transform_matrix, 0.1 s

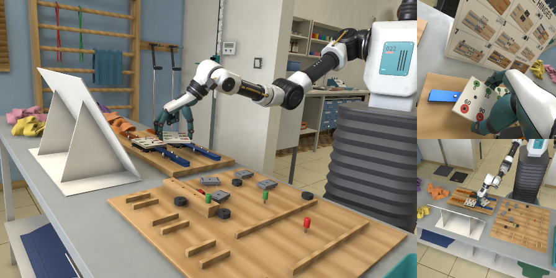R 644 -462 90, 0 1 -100, 80 -60 0, 75, tips 15 1 125, 24 91 126, 6 91 125, -10 42 56, -22 42 51. Base. Camera 1291 206 315, -75 -62 -24, -65 76 7
matrix: 0.604 0.797 0.004 0.644 0.797 -0.604 0.007 -0.462 0.008 -0.001 -1.000 0.090; gripper: 0.075; thumb: 0.015 0.001 0.125; index: 0.024 0.091 0.126; middle: 0.006 0.091 0.125; ring: -0.010 0.042 0.056; little: -0.022 0.042 0.051
base: 0.000 0.000 0.000

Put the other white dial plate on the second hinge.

matrix: 0.605 0.796 0.003 0.643 0.796 -0.605 0.005 -0.462 0.006 -0.001 -1.000 0.091; gripper: 0.060; thumb: 0.016 0.018 0.125; index: 0.024 0.083 0.125; middle: 0.006 0.082 0.124; ring: -0.010 0.042 0.057; little: -0.021 0.042 0.051
base: -0.007 0.001 -0.026
